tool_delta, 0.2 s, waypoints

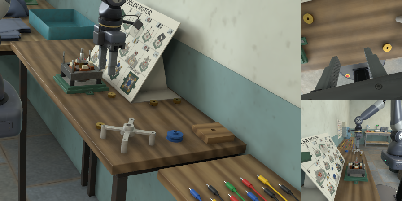R -82 478 1419, 0 100 1, 56 1 -83, 46. Camera 1442, 4 37 93, 99 -10 0

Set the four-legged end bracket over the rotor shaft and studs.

R492550509499500497500
